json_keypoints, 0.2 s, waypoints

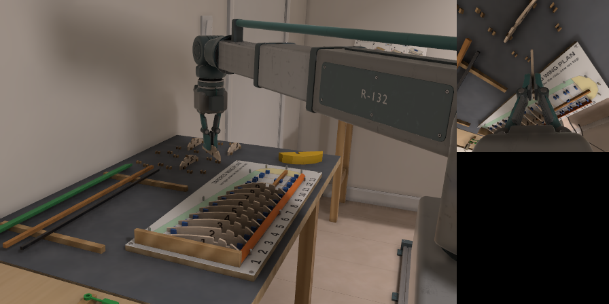R 631 -499 84, 0 0 -100, -69 -73 0, 3. Camera 171 502 397, 36 -89 -29, -92 -39 2
{"arm": {"points": [631.5, -499.2, 203.9, 639.1, -490.3, 83.9, 623.2, -507.2, 83.9]}}

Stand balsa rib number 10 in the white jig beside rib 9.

{"arm": {"points": [592.2, -484.4, 203.9, 596.8, -475.4, 83.9, 586.7, -492.7, 83.9]}}
